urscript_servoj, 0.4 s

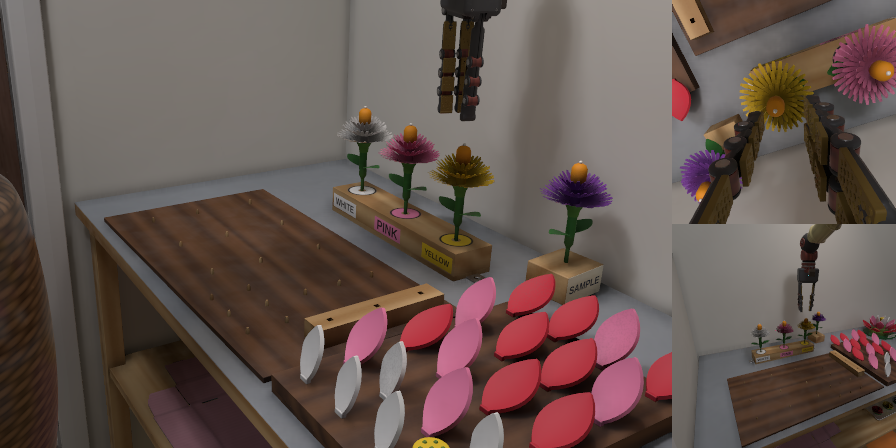R joints 18 43 16 56 0 63 20, 757 -238 249, 0 0 -100, 62 79 0, 36. Torso joints 267. Camera -208 -734 489, 75 55 -37, 60 -80 3
servoj([0.3173, 0.7589, 0.2855, 0.9832, 0.0007, 1.1067, 0.3479])
rq_move(186)
set_torso([0.267])

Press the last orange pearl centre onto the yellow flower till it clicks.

servoj([0.2720, 0.7135, 0.2538, 0.9819, 0.0006, 1.1851, 0.1911])
